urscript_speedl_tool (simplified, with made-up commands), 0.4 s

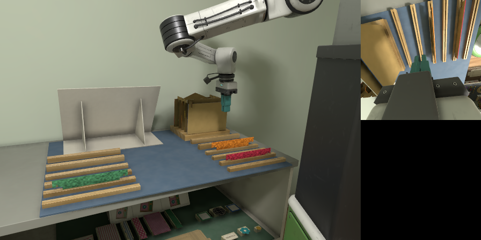R 207 242 1105, 6 100 4, 42 1 -91, 6. Base. Camera 427, 1 26 97, 100 -3 0

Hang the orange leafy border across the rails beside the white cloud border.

speedl(in_tool([0.017, 0.216, 0.095, 0.01, -0.13, 0.00]), a=5)
rq_move(233)
set_base([0.000, 0.000, 0.000])
